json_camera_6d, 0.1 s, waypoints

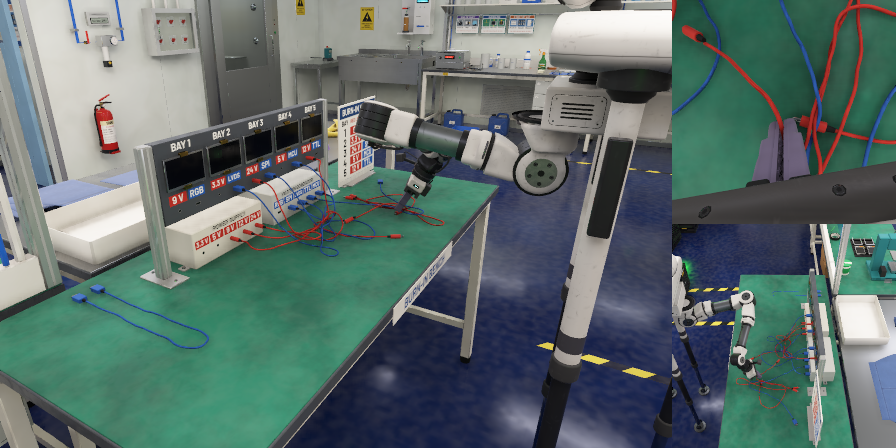R 198 -53 1513, -47 74 47, 25 -40 88, 2. Base. Camera 587, -1 -92 -39
{"arm": {"position": [0.198, -0.053, 1.513], "rotation": [-0.845, -0.535, 0.000, 0.254, -0.400, 0.881], "gripper": 0.002}, "base": [0.000, 0.000, 0.000]}

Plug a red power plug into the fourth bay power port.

{"arm": {"position": [0.209, -0.055, 1.515], "rotation": [-0.843, -0.539, 0.011, 0.266, -0.398, 0.878], "gripper": 0.000}, "base": [0.000, 0.000, 0.000]}
